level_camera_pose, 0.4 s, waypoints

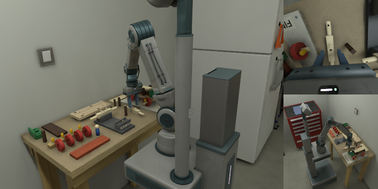R -77 523 1243, 0 100 0, -77 0 -64, 42. Base. Camera 575, -2 35 94, 100 5 0
R481631561500600500423500436042 B500500500

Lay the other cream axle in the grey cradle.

R481638561
